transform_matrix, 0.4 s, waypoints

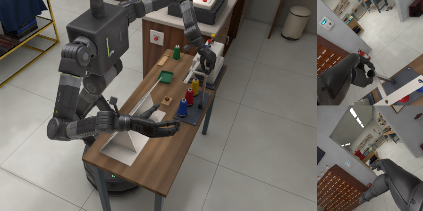R 502 -353 487, 46 88 -7, 89 -46 6, 96, tips 15 -12 123, 21 106 124, 4 106 125, -13 107 122, -28 104 102. L 501 207 291, 4 1 -100, -99 10 -4, 7, tips 5 -31 125, 26 -60 126, 7 -45 69, -10 -42 62, -22 -41 56. Base. Camera 748 -1006 1240, -28 64 -71, 91 42 3
right matrix: -0.023 0.886 0.463 0.502 0.093 -0.459 0.883 -0.353 0.995 0.064 -0.072 0.487; gripper: 0.096; thumb: 0.015 -0.012 0.123; index: 0.021 0.106 0.124; middle: 0.004 0.106 0.125; ring: -0.013 0.107 0.122; little: -0.028 0.104 0.102
left matrix: -0.102 -0.994 0.045 0.501 -0.995 0.103 0.009 0.207 -0.014 -0.044 -0.999 0.291; gripper: 0.007; thumb: 0.005 -0.031 0.125; index: 0.026 -0.060 0.126; middle: 0.007 -0.045 0.069; ring: -0.010 -0.042 0.062; little: -0.022 -0.041 0.056
base: 0.000 0.000 0.000

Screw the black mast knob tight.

left matrix: -0.103 -0.994 0.044 0.501 -0.995 0.104 0.010 0.207 -0.014 -0.043 -0.999 0.290; gripper: 0.006; thumb: -0.003 -0.031 0.124; index: 0.033 -0.061 0.126; middle: 0.007 -0.045 0.068; ring: -0.010 -0.042 0.063; little: -0.021 -0.041 0.056
